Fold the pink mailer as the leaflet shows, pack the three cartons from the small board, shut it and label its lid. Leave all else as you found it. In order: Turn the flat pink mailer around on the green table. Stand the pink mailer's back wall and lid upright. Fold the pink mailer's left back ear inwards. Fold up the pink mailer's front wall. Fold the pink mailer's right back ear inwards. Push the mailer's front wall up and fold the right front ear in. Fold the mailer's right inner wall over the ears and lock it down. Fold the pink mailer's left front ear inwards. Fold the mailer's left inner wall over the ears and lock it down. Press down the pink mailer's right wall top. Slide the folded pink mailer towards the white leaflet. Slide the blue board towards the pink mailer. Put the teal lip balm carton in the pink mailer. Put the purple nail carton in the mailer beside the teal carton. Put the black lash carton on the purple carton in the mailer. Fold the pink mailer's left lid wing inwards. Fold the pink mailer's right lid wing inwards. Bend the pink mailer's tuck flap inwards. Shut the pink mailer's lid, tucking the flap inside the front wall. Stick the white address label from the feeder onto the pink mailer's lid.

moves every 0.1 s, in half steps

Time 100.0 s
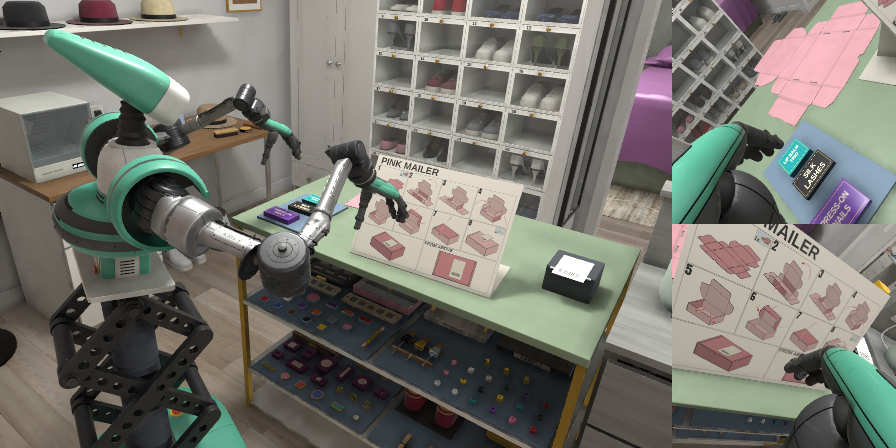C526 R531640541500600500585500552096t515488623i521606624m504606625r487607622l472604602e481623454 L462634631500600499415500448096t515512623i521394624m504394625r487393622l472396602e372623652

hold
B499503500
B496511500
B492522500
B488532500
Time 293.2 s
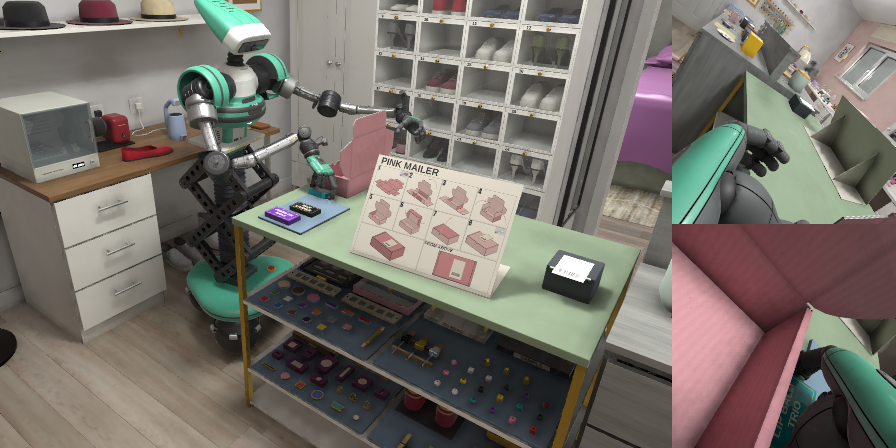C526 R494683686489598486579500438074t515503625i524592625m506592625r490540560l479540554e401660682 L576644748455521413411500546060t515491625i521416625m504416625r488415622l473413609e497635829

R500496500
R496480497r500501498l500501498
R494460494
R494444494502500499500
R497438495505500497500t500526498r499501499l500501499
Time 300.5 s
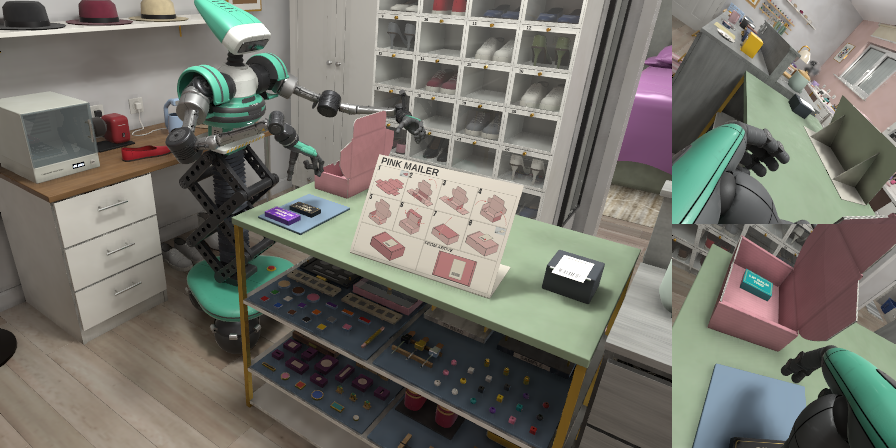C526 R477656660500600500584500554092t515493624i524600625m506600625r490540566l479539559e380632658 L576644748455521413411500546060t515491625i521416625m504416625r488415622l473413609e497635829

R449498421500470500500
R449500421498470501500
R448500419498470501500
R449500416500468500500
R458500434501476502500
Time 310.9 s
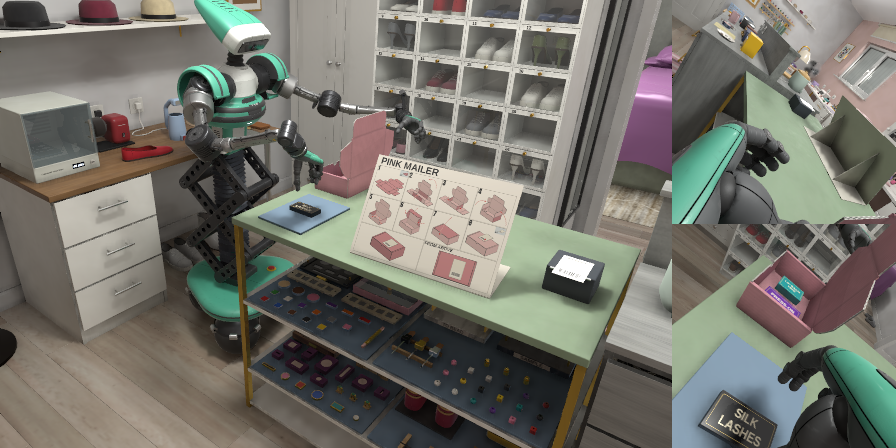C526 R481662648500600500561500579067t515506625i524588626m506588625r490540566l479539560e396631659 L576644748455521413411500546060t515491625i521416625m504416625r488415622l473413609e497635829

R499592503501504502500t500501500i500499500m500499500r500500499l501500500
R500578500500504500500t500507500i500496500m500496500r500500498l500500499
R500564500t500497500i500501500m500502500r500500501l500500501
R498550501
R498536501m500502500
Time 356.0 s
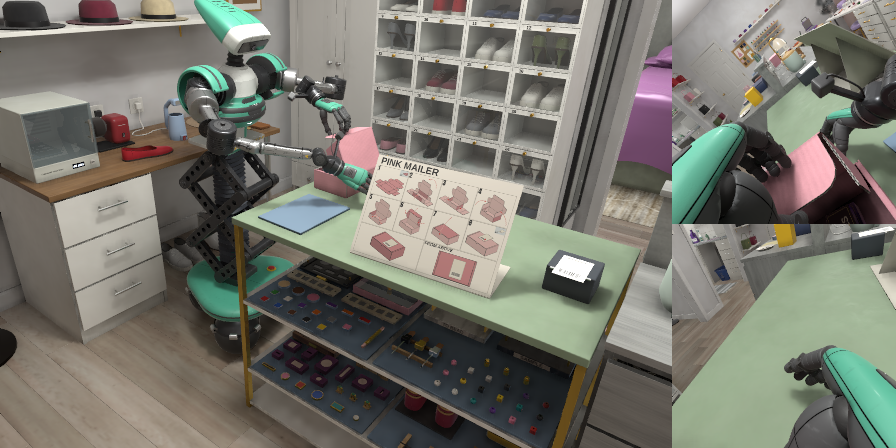C526 R536671681548565560578500438096t515488623i521606624m504606625r487607622l472604602e410626663 L504636715531591474431541560045t515483624i521422626m504423625r488423621l472421609e503615820

L475540522477500469500i500502499e495530534
L480544517478500471500i499503499
L490552507485500481500t499500500m500501500
L504558498
L519552485509498509500
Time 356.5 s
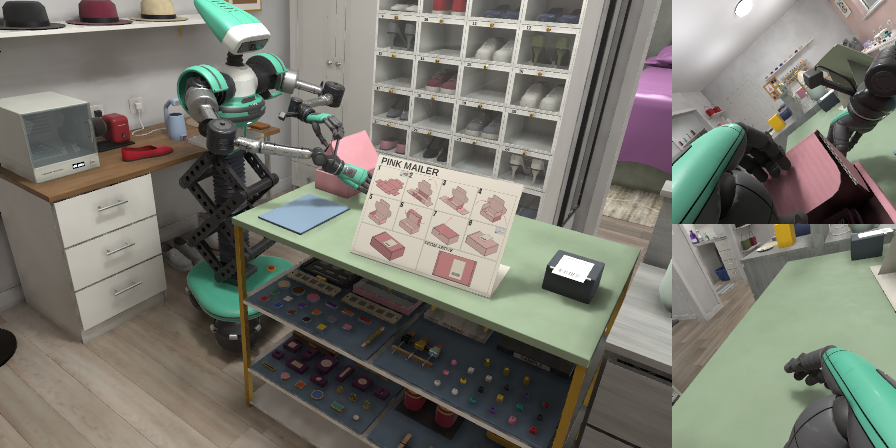C526 R536670681548565559578500437096t515493624i521606624m504606625r487607622l472604602e410626663 L500646717546580461440560553043t515483624i520426624m504425625r488423621l472421609e501624826

Rt500496499 L531544477521498523500m500500501e503492480
Rt500493498 L535530472528500531500i501499501m500499501
Rt499493498 L529516478526500532500i501498501
Rt499493498 L514506488516500521500m500498501
Rt498493497 Lm500498500
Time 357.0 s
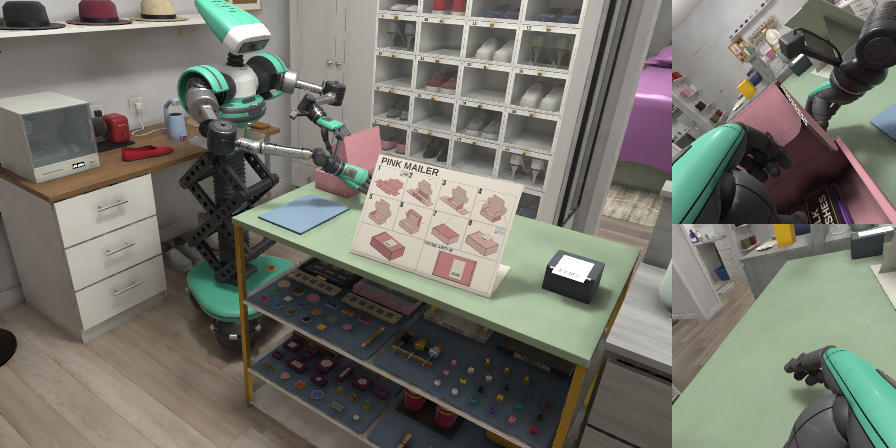C526 R536671681548565560578500437096t516490624i521606624m504606625r487607622l472604602e410626663 L506653713528593477430536561044t515483624i521424625m504425625r488423621l472421609e502621821

hold
Rt499495497 Lm500498500
Rt497497498
Rt501499500
Rt499503502
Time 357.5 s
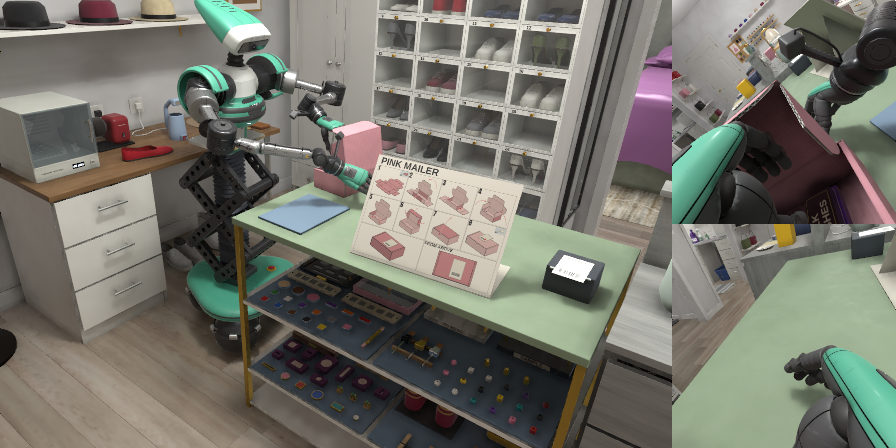C526 R536671681547565560578500438096t514484621i521606624m504606625r487607622l472604602e410626663 L506653713528593477429536561045t515483624i521424625m504423626r488423621l472421609e502621821

Lm500501500
Rt502503502
Rt502501501
hold
L496498502
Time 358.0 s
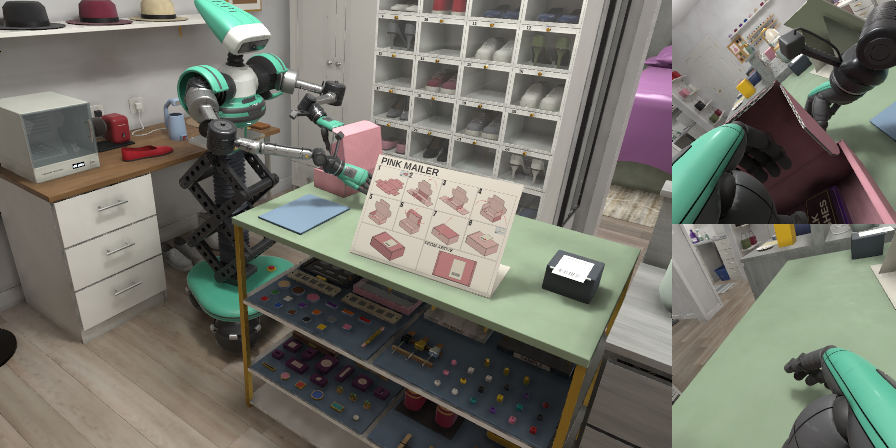C526 R536671681548565560578500437096t515488623i521606624m504606625r487607622l472604602e410626663 L505653713528593477429536561044t515483624i521424625m504424625r488423621l472421609e502621821

L479490520
L458480540
L452458546e504482520
L458438540e506468511
L475432525507500505500
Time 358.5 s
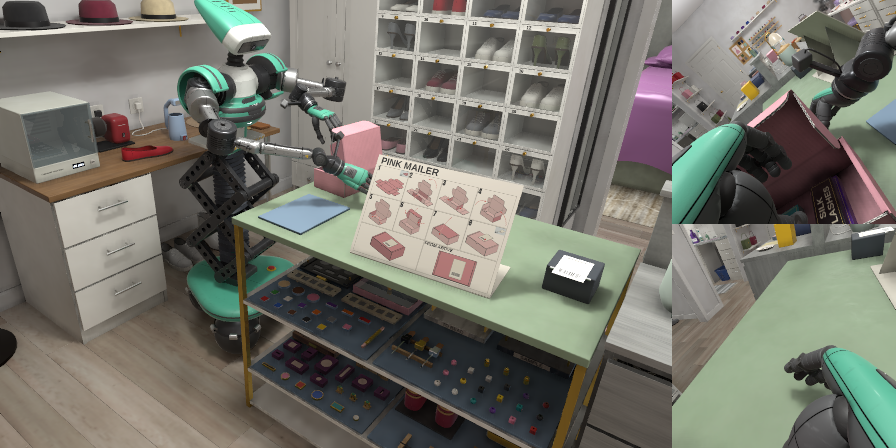C526 R536671681548565560578500438096t515488623i521606624m504606625r487607622l472604602e410626663 L496643722528593477429536561044t515483624i521424625m504424625r488423621l472421609e503618825

L489440510514502513500
L499446498517504518500
L503452496518504522500
L504456495522504525500
L504460495522504525500
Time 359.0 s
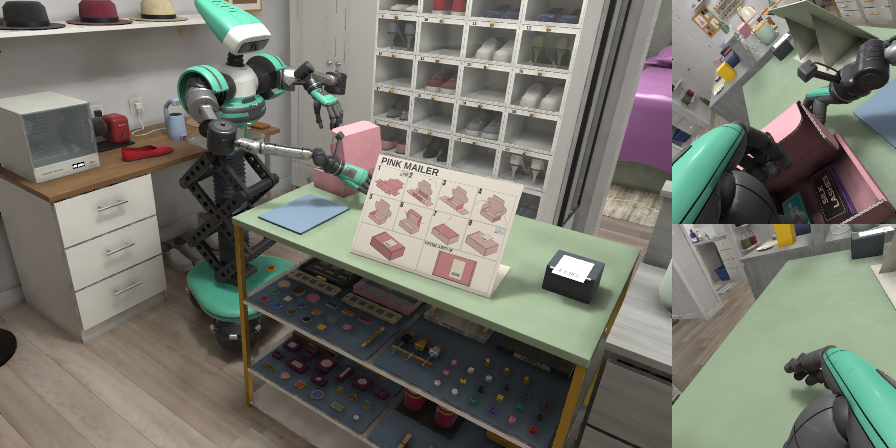C526 R536671681548565560578500437096t515488623i521606624m504606625r487607622l472604602e410626663 L496631722509599493427512567044t515483624i521424625m504424625r488423621l472421609e503610820

L506466494519504524500
L506470494519504524500
L508476494521502523500
L507484492520504521500
L513492486513502516500e495484473
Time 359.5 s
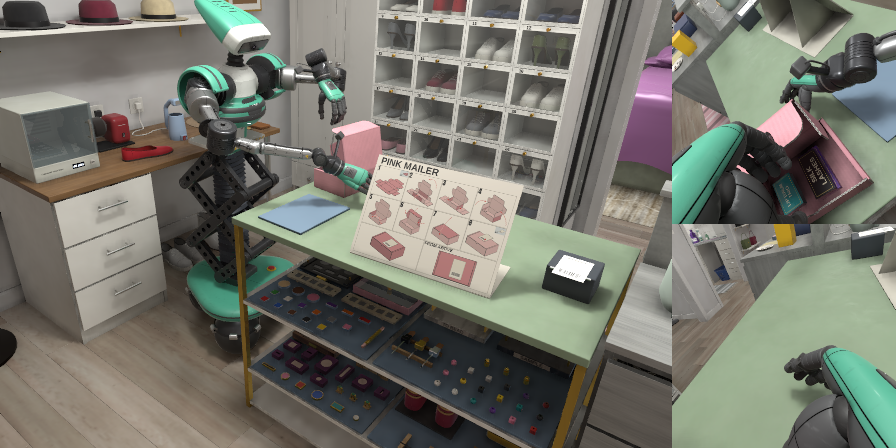C526 R536671681548565560578500437096t515488623i521606624m504606625r487607622l472604602e410626663 L497625721489599510429485569044t515483624i521424625m504424625r488423621l472421609e503605811

L523496479506502508500e495486478
L540498465502500504500
L557500450
L573502437
L577502432
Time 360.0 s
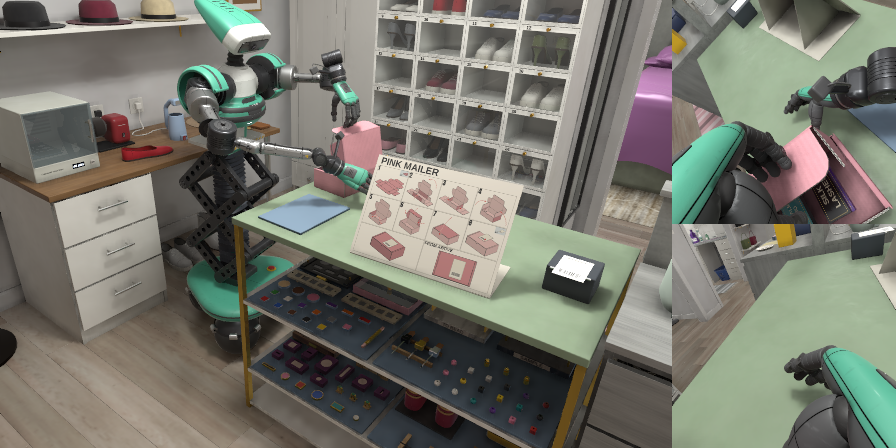C526 R536671681548565560578500437096t515488623i521606624m504606625r487607622l472604602e410626663 L511625709486598513430481569044t515483624i521424625m504424625r488423621l472421609e500602802

L553502454
L522502482
hold
hold
hold
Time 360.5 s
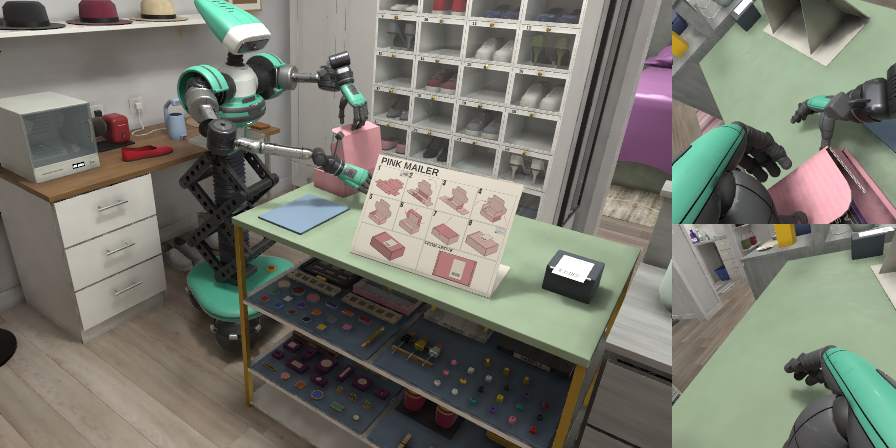C526 R536671681548565560578500438096t515488623i521606624m504606625r487607622l472604602e410626663 L516625705487598512430482569044t515483624i521424625m504424625r488423621l472421609e498601796

L500500500499500498500
hold
hold
hold
hold
L500498500
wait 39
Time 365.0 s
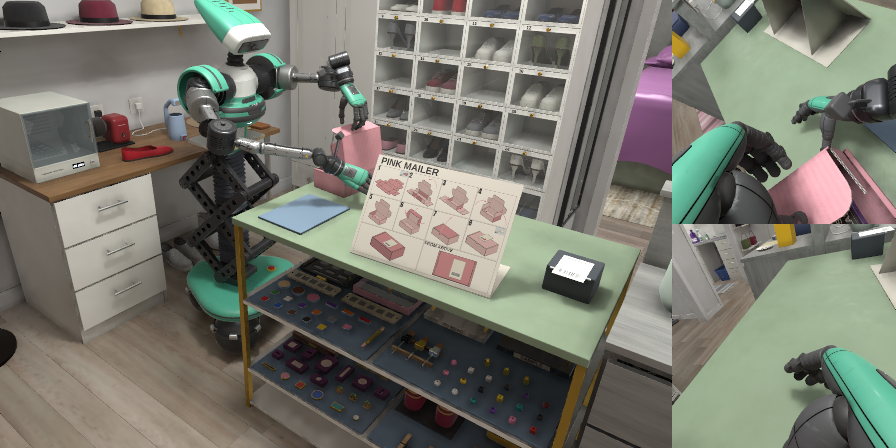C526 R536671681548565560578500437096t515488623i521606624m504606625r487607622l472604602e410626663 L516625705487598512430483569044t515483624i521424625m504424625r488423621l472421609e499601797

R496500500500504500500 L510522493507500510500
R493500499500508500500 L516542487512500514500
R490500498500508500500 L508548494504500503500
R492500497500508500500 L492538506489500488500e517526541
R493498499 L482530521479498477500t500499500
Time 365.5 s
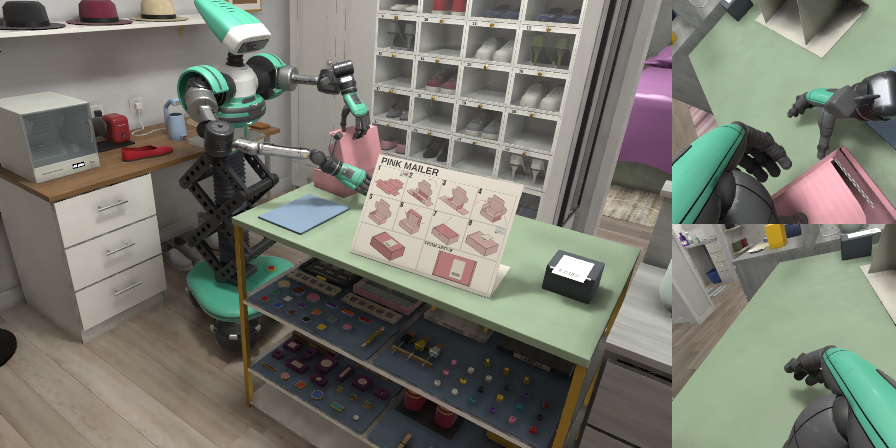C526 R535671681550565557575500434096t515488623i521606624m504606625r487607622l472604602e408627662 L517633704484598515430478568045t515484624i521424625m504424625r488423621l472421609e499605796

L476526526477500474500
L472528528477500474500
L474532527477500474500t500497500
L474536527475500475500
L475542525476500476500
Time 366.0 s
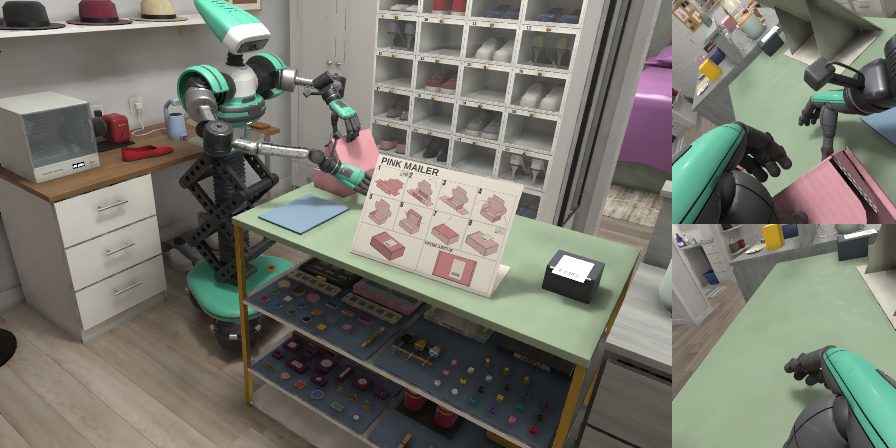C526 R534671681551565557574500433096t515488623i521606624m504606625r487607622l472604602e407627662 L510640710509599492429512569044t515483624i521424625m504424625r488423621l472421609e503613814

L478546523479500477500
L481550519482500478500
R502500499 L485550515484500483500e496530536
L489548510489500488500e495524525
L497532506494498492500
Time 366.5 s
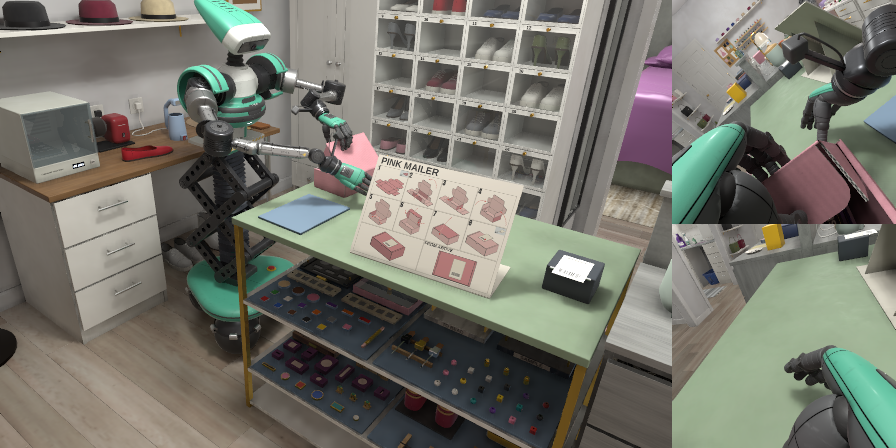C526 R534671681551565557574500433096t515488623i521606624m504606625r487607622l472604602e408627662 L506651714525594477433534566044t515482624i521424626m504424625r488423621l472421609e502621824

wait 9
Li499501499m500500499
hold
hold
Lt500498499i500501500
L504502498500500500500
Lm500500501
Lt500497500i500500501r500503500l500503500
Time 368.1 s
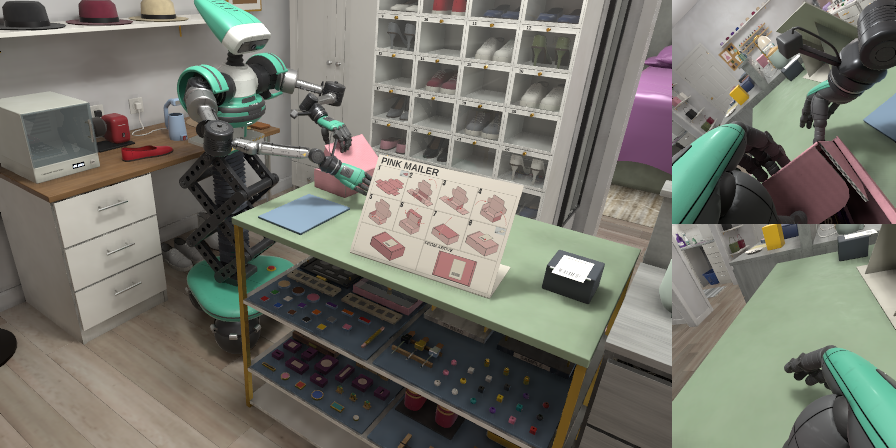C526 R534671681551565557574500433096t515488623i521606624m504606625r487607622l472604602e408627662 L505653714526593476433536565045t515483624i521423625m504423625r488423621l472421609e501622824

Lt501493500i500502500m500501500r500504500l500504500
Lt501492500i500503500
Li500504499m500502499r500503500l500502500
Lm500502500l500502500
Lt500496500i500503500r499500500
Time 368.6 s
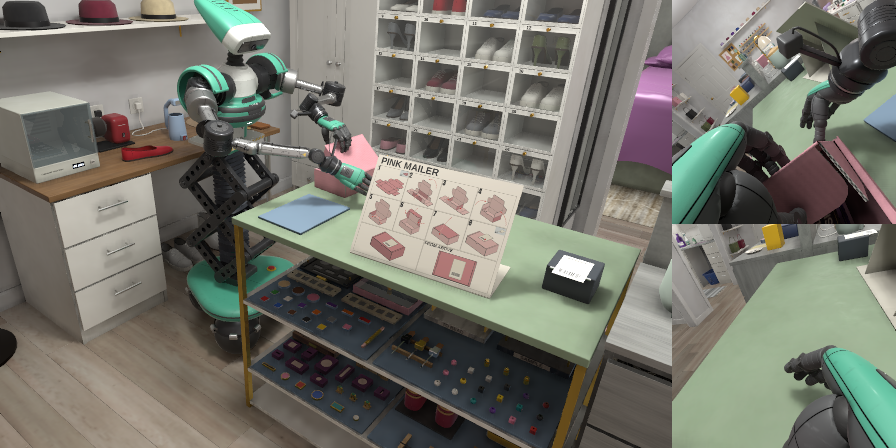C526 R534671681551565557574500433096t515488623i521606624m504606625r487607622l472604602e408627662 L505653714527593476433536565041t515480624i521424625m504424625r488427621l472426609e501622824

Lt500497500i500502500m500501500
Lt500498500i500501500
Lt500499500
hold
Lt500499500i500501500
hold
Lt501499500
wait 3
Lt500499500
Lm500500501
hold
hold
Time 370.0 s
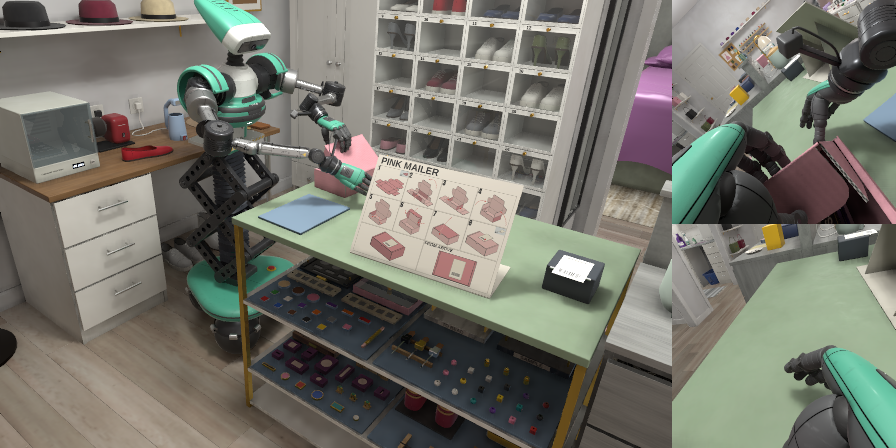C526 R534671681551565557574500433096t515488623i521606624m504606625r487607622l472604602e408627662 L505653714526593476433536565044t515482625i521423625m504424626r487426621l472427609e501622824

Lm500500499
hold
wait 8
L496516505490498489500
L491532509482498478500
L489542513476498472500
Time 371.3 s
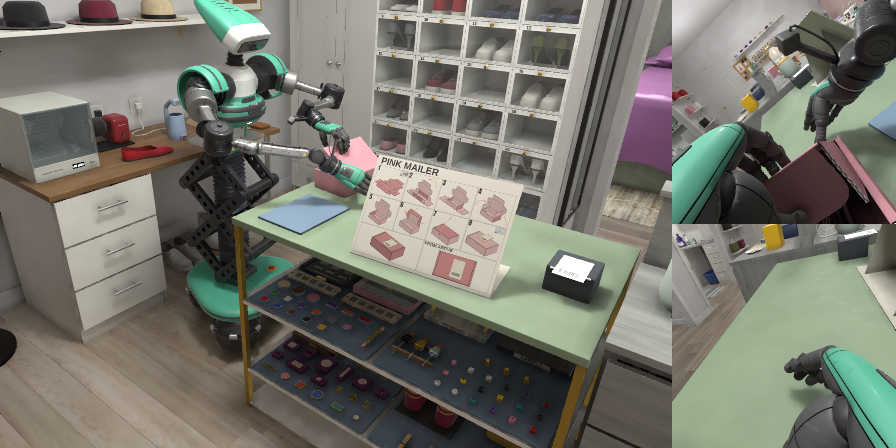C526 R534671681551565557574500433096t515488623i521606624m504606625r487607622l472604602e408627662 L504656715535588468437547561044t515483625i521424625m504423625r487426621l472427609e501626827

L488542511477498474500
L490536507484500483500
L495528503
L500516500506500508500e504494495
Rt500498499 L503508496519500519500
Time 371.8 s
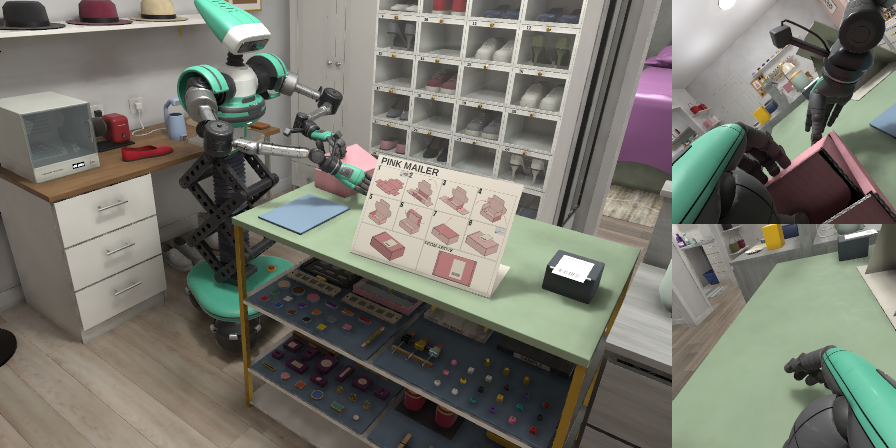C526 R534671681551565557574500433096t515489623i521606624m504606625r487607622l472604602e408627662 L502663717541584463440555558046t515484625i521423625m504423625r487426621l472427609e498632830

L503500496526500527500i500501500r501499500
L499498498527500529500t501495499r501500500
L498500501527500529500t501493499
Rt500498499 L498502501526500527500t501492499i500502500m500503500
L497502499524500528500t500489499i500504500m500505500e506476477
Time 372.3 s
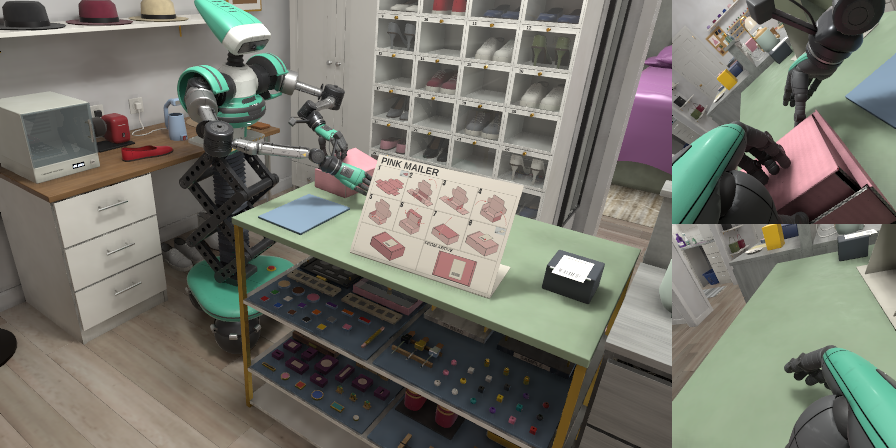C526 R534671681551565557574500433096t515488623i521606624m504606625r487607622l472604602e408628662 L502663718519597484430525567047t515484625i520422625m504421625r488426621l472427609e501626825

L499502498525500530500i500505500m500505500
Rt500499500 L499508498527500529500t500489498i500506499
R497500495 L500516500526502527500
R487498466t500501500 L500520500517502520500t500493499i500503500
R474494434 L502518499508500511500m500502500l500502500
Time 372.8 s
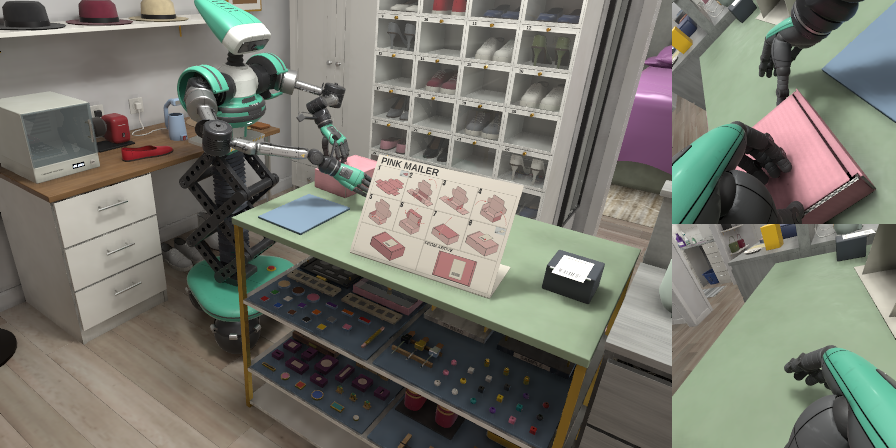C526 R533671676551565557574501433096t515489623i521606624m504606625r487607622l472604602e407627662 L501666718497600502428496569033t515474623i520428625m504425625r488426621l472427609e501623819

R460488428498498501500t500500501 L500514500t500508501i501496501m500498500r500497500l500494500
R450480445 L498500501503500501500t500508501i501495501l500494500
R445470459496498502500t500499500e448472475 L498472501i501494501
R445456464494500506500t500499500 L499442498i501494500
R445438468494500506500 L500428500i500499500e507466492
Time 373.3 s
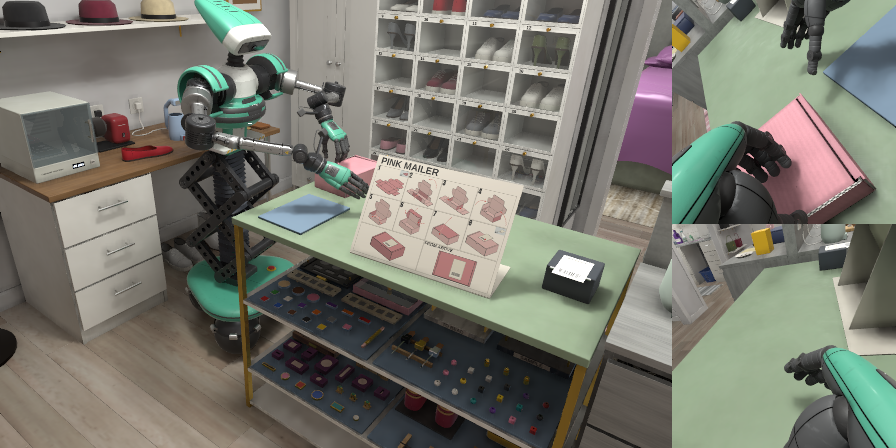C526 R520663663549568555574500433096t515488623i521606624m504606625r487607622l472604602e395620656 L501659718496600504428495569045t515482624i521422625m504423625r488424621l472421609e502621817

R449430473496500505500 L501436502i500501500e504466495
R467452484497500504500 L506450508499498498500m500501500e504474503
L515462512
R498500501 L532470522497498499500
L547474529496498497500
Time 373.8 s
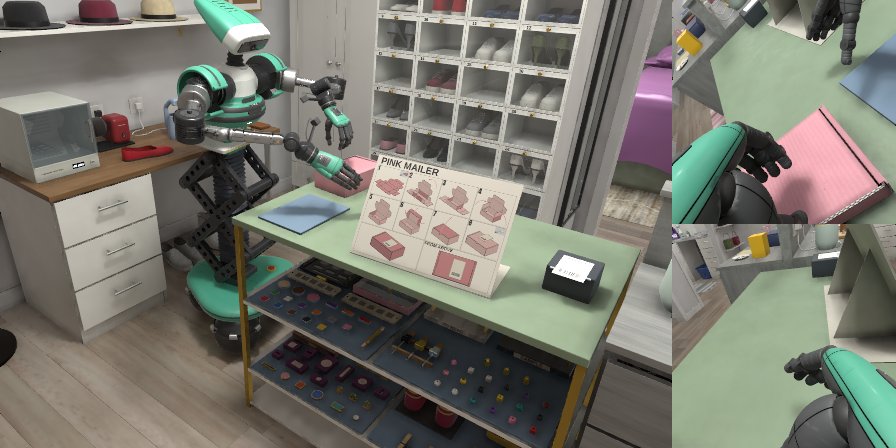C526 R514655660548570553574500433096t515487623i521606624m504606625r487607622l472604602e388615654 L505648721497600502427497568044t515483624i521423626m504424625r488424621l472421609e503615819

L557476540
L565480547498498496500
L576484555498496496500
L576492555
L551496536497498499500
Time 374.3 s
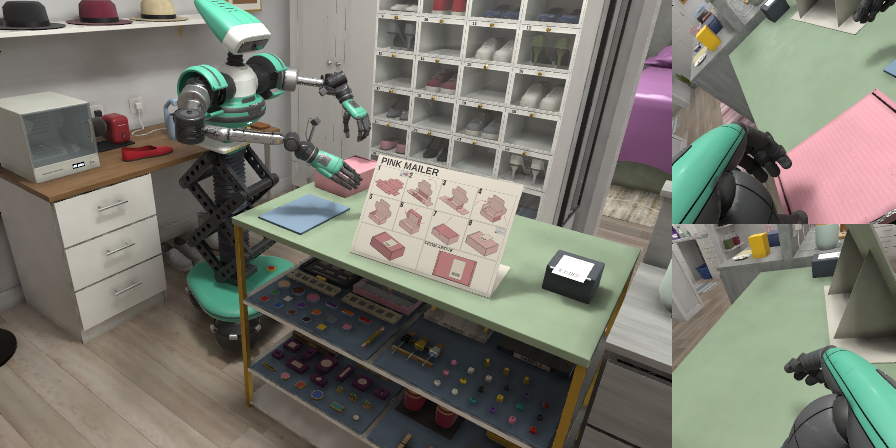C526 R514655660548570554574500433096t515487623i521606624m504606625r487607622l472604602e388615654 L522645733500600501426499567044t515483624i521423626m504424625r488424621l472421609e503614833

L521500514
hold
hold
R500500500
hold
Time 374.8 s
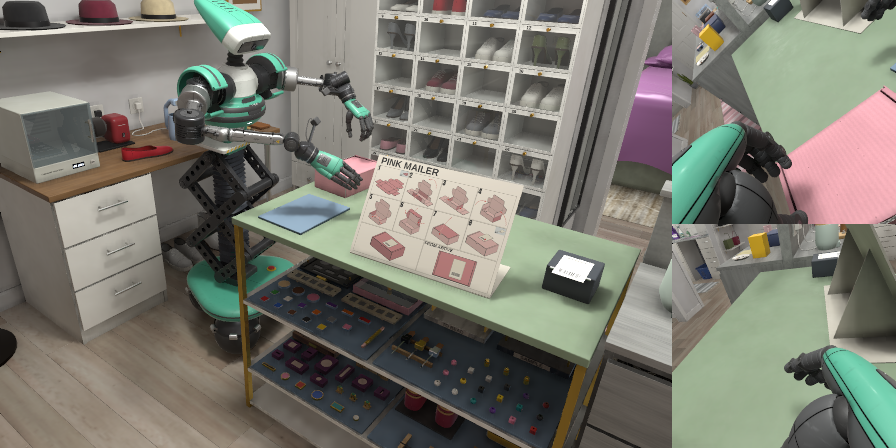C526 R514655660548570554574500433096t515487623i521606624m504606625r487607622l472604602e388615654 L524645734500600500425500566044t515483624i521423626m504424625r488424621l472421609e502615835

hold
hold
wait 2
R501498502i501500500r500492501l500499501
Ri502500500m501500500r500461496l502480507
Rm502500500r502437470l506449499
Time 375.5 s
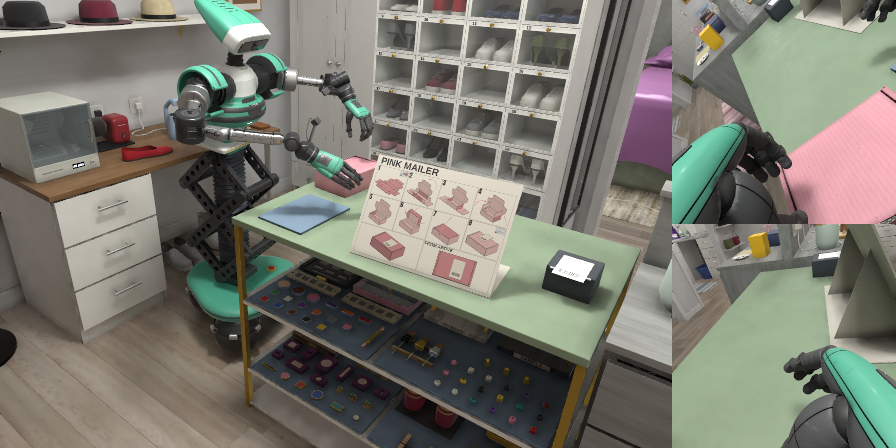C526 R514655660548570554574500433096t515488623i522606624m504606625r487582622l473593607e388615654 L524645734500600500425500566044t515483624i521423626m504424625r488424621l472421609e502615835

Ri502500500m502500500r503445450l507437472
Rr502473451l504457453
Rr501495472l502484461
Rl500501482
Rl500501494
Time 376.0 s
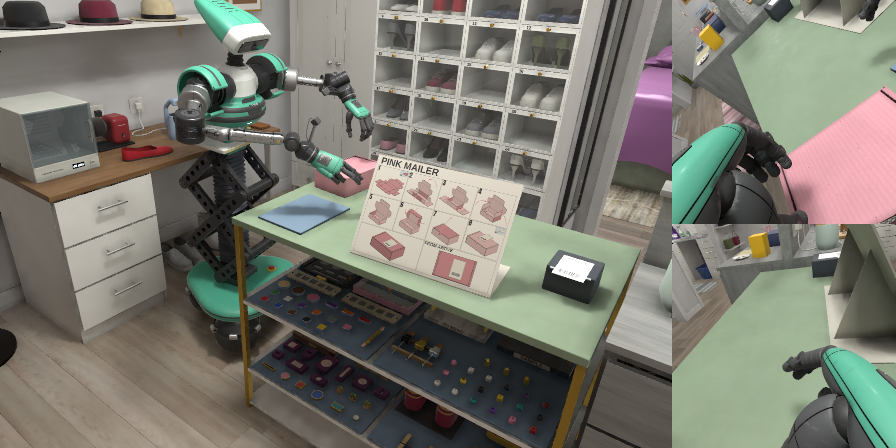C526 R514655660548570554574500433096t515487623i524606624m506606625r490540567l478538563e388615654 L524645734500600500425500566044t515483624i521423626m504424625r488424621l472421609e502615835

R493496504493500499500t500506501i500491501m500495500r500500499l501501497 L498500513499504498500t500494500i500507500m500505500r500505500l500505500e498494517
R481488512478500498500t500511501i500485501m500489500r500500499l501500498 L495502534498512496500t500489500i500512500m500511500r500511500l500511500e493496547
R472480519467502497500t500512501i500486501m500488500 L494504553496518497500t500488500i500513500m500511501r500511500l500511500e486498571
R469476523464502496500t500511501i500488500m500488500 L492506561495518498500t500490500i500507499m500510500r500510500l500510500e479504577
R468476521464502496500i500488500m500488500 L492504558494518497500t500496500i500505500m500505500r500504500
